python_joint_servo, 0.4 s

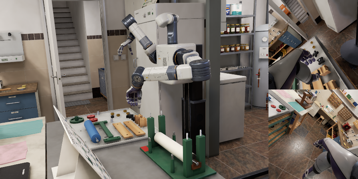R joints 147 16 73 104 68 95 57, 194 -596 379, 0 0 -100, 100 0 0, 96, tips 15 -12 123, 21 106 124, 4 106 125, -13 107 122, -28 104 102. L joints 79 68 -86 117 111 -60 -50, 420 201 121, 0 0 -100, 2 100 0, 42, tips 15 -18 125, 21 -75 125, 4 -75 125, -12 -76 122, -28 -78 109. Torso joints 746. Base. Camera 914 1488 501, -34 -92 -20, -93 36 -6
right.servo_j([2.574, 0.272, 1.282, 1.814, 1.190, 1.660, 0.986])
right.gripper.move(0.096)
right.move_thumb(0.015, -0.012, 0.123)
right.move_index(0.021, 0.106, 0.124)
right.move_middle(0.004, 0.106, 0.125)
right.move_ring(-0.013, 0.107, 0.122)
right.move_little(-0.028, 0.104, 0.102)
left.servo_j([1.372, 1.192, -1.500, 2.047, 1.937, -1.046, -0.878])
left.gripper.move(0.042)
left.move_thumb(0.015, -0.018, 0.125)
left.move_index(0.021, -0.075, 0.125)
left.move_middle(0.004, -0.075, 0.125)
left.move_ring(-0.012, -0.076, 0.122)
left.move_little(-0.028, -0.078, 0.109)
torso.move(0.746)
base.move(0.000, 0.000, 0.000)

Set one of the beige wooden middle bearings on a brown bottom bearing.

right.servo_j([2.573, 0.274, 1.284, 1.815, 1.192, 1.659, 0.985])
left.servo_j([1.339, 1.185, -1.515, 2.038, 1.916, -1.010, -0.897])
left.move_little(-0.027, -0.078, 0.109)
torso.move(0.747)
